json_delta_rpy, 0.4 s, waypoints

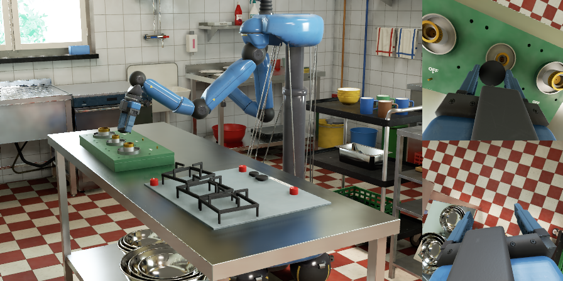R 397 -368 35, 51 -25 -82, -43 -90 0, 94. L 634 509 122, 25 24 -94, 69 -72 0, 57. Base. Camera -46 2979 650, 12 -97 -23, -99 -12 -1

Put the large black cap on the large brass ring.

{"right": {"position": {"x": -0.3, "y": -0.1, "z": 0.1}}, "left": {"position": {"x": 102.9, "y": -101.8, "z": 1.5}, "rotation": {"roll": 0.2, "pitch": -0.5, "yaw": -4.0}, "grip": 0.50}, "base": {"forward": 0.0, "left": -0.1, "turn_left": 0.0}}
